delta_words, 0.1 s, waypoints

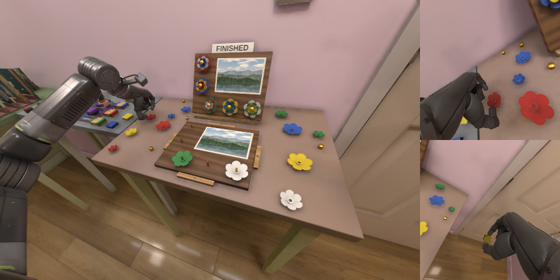R 362 146 167, 0 100 0, 52 0 85, 10, tips 15 30 124, 15 66 125, 7 44 70, -10 41 63, -21 40 57. L -273 302 513, 0 100 0, -16 0 -99, 26, tips 16 -18 106, 16 -76 107, 6 -43 75, -10 -40 66, -21 -39 60. Base. Head 20 26. Camera 1172, -7 67 74, 99 10 0

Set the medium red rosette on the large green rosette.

R right 0 cw 1 close 2t500502499i500499500m500500500r500499501l500500500 L left 1 down 13 tipaway 0t500500500i500500500m500500500r500500501l500500500 B500500500 E499500
